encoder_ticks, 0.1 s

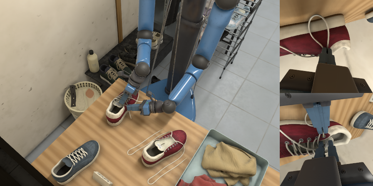R joints -30 12 94 -27 -83 -77, 572 -53 927, 54 -22 -82, 83 30 47, 13. L joints -4 10 71 75 -61 59, 571 -7 898, 38 -87 -30, 86 21 47, 2. Torso joints 739. Base. Camera 1162 424 2039, -50 -31 -81, -55 84 2
1712,2187,3116,1739,1101,1175,13,2004,2163,2851,2902,1351,2722,2,739,0,0,2048

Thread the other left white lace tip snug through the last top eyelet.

1710,2182,3116,1738,1105,1179,13,2004,2164,2851,2902,1351,2721,0,739,0,0,2048
